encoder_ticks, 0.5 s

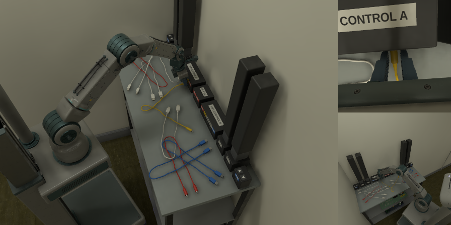R joints -2 50 8 80 -20 38 40, 719 57 39, 25 -8 -97, -32 -95 0, 19. Torso joints 545. Base. Camera 0 -788 1168, 37 50 -78, 81 -59 0
2022,2620,2135,2957,1820,2479,2499,19,545,0,0,2048

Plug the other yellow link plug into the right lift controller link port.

2021,2595,2136,2972,1824,2489,2500,19,545,0,0,2049
